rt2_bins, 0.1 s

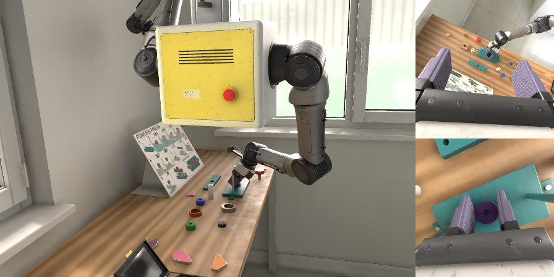R 424 108 39, 7 58 -81, 99 -11 0, 35. L 419 360 615, 33 -75 -57, -91 -40 0, 94. Base. Camera -1008 -395 620, 89 39 -25, 39 -92 -4

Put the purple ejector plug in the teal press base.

0 128 128 128 128 128 128 131 128 128 128 128 128 128 0 128 128 128
